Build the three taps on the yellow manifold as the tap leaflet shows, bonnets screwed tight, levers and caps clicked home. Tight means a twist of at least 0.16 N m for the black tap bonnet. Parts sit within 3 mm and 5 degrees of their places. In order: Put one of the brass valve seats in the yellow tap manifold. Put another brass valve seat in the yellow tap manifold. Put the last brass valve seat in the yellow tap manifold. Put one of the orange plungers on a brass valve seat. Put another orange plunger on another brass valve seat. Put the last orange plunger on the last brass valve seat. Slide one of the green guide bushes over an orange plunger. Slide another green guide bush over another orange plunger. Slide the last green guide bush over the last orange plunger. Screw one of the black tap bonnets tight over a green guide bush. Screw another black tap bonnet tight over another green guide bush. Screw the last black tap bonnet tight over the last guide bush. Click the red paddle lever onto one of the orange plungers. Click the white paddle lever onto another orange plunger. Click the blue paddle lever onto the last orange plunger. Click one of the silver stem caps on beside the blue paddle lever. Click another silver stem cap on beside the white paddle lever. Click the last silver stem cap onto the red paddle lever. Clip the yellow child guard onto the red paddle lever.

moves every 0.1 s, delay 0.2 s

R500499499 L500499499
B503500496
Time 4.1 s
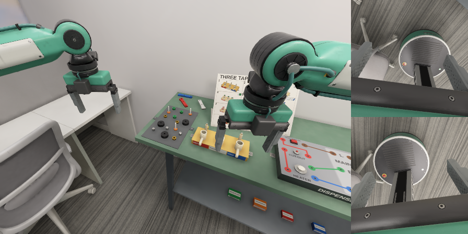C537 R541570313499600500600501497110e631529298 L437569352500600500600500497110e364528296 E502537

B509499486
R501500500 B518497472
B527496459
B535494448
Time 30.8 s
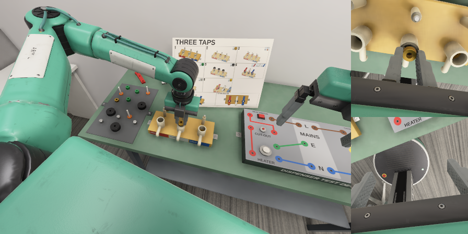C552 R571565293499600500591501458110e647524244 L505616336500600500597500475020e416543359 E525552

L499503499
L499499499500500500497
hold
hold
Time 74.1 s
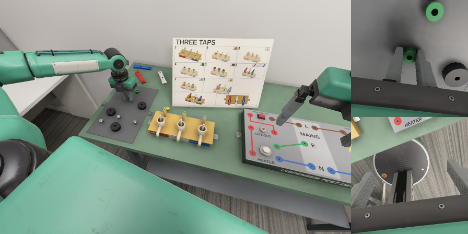C552 R571565293499600500591501458110e647524243 L439633384500600499597500474020e369554329 E525552

L526480482e508492508
L535477477
L541475474
L543475471
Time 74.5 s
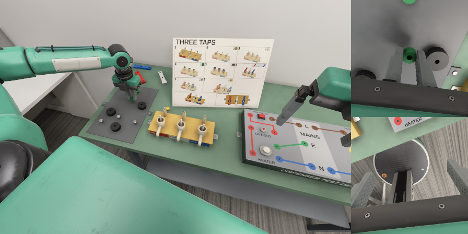C552 R571565293499600500591501458110e648524244 L450625378500600500597500475020e372551332 E525552

L543476471
L543477472e526487522
L543478472e530485523
L543481472500500500500e532486523
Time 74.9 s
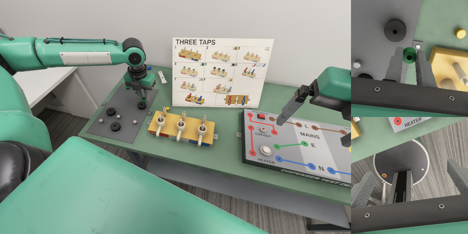C552 R571565293499600500591501458110e647524244 L469615366500600500597500475020e381547340 E525552

L543483471
L543486472
L542489472
L542493472e545489520
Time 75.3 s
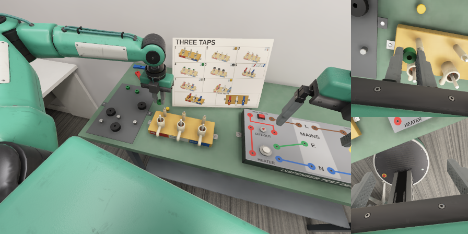C552 R571565293499600500591501458110e647524244 L487608355500600500597500475020e395542350 E525552

L542495472
L543497472
L543500472500500500500
L540502474
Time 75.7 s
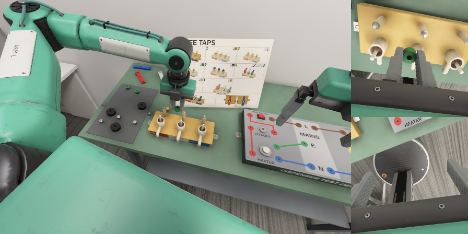C552 R571565293499600500591501458110e647524244 L506606343500600500597500475020e415538358 E525552

L537502475e546497508
L530503480e539496504
L521503485e529498502
L511502491e514503502
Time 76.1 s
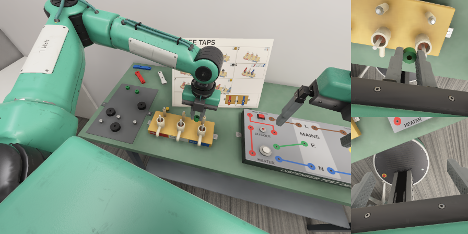C552 R571565293499600500591501458110e647524243 L522607333499600500597501475020e435536361 E525552

L504501496e506503501
hold
hold
hold
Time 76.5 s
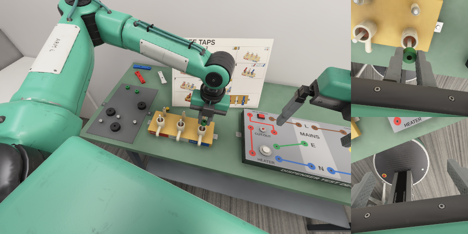C552 R571565293499600500591501458110e647524243 L525608331500600500597500475020e439536362 E525552

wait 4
L499500500
L499501501
L499503501
L499504500
L499505499
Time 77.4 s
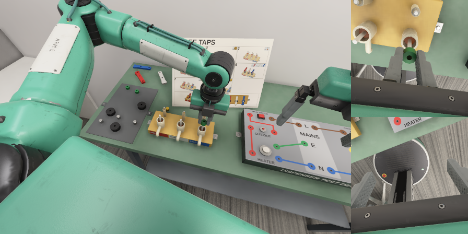C552 R571565293499600500591501458110e647524243 L525608331500600500597500475020e439537362 E525552

L499505499
L499505499
L499504499
L499504499
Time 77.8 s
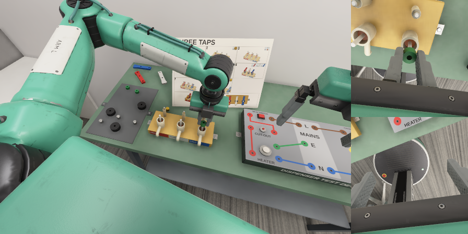C552 R571565293499600500591501458110e647524243 L525611331500600500597500475020e439538362 E525552

L500505500
L500505500
L499504499
L499504499
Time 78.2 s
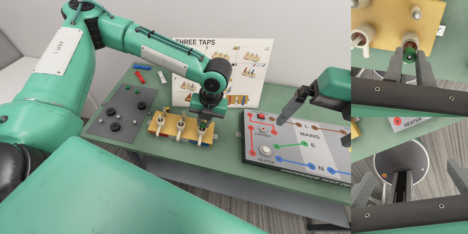C552 R571565293499600500591501458110e647524243 L525613331500600500597500475020e440539362 E525552

L499504499
L499504499
L499505499
L499505500
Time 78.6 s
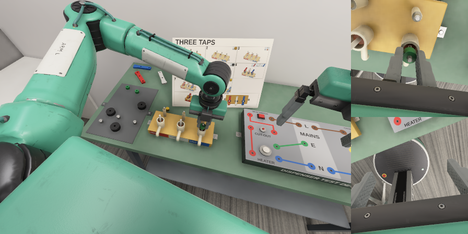C552 R571565293499600500591501458110e647524243 L525615331500600500597500475020e440541363 E525552

L500505500
L499503499
L499501499
L499499499
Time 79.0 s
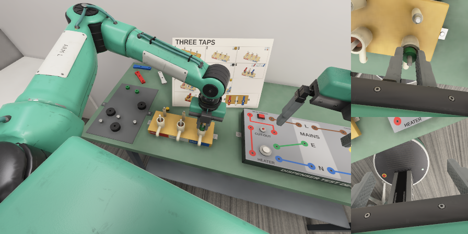C552 R571565293499600500591501458110e647524243 L525617331500600500597500475020e440542363 E525552

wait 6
L500499499
L500498499
hold
L499500499
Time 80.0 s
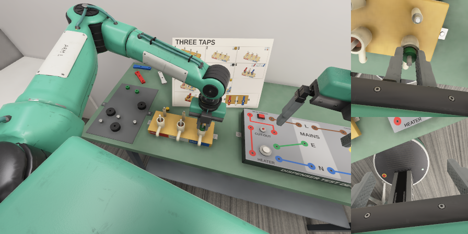C552 R571565293499600500591501458110e647524243 L525617331500600500597500475020e440542363 E525552

L499502499
hold
hold
hold
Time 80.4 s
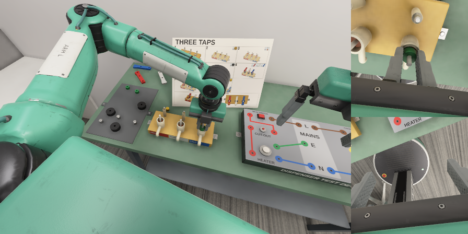C552 R571565293499600500591501458110e647524244 L525618331500600500597500475020e440542363 E525552

L499500500500500500510
L499500500500500500507
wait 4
L500496499
L500490498
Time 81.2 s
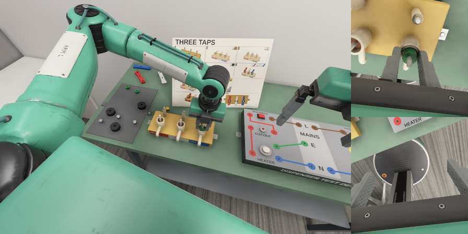C552 R571565293499600500591501458110e647524243 L525618331500600500597500475027e440542363 E525552

L499489499
L499493499
hold
hold
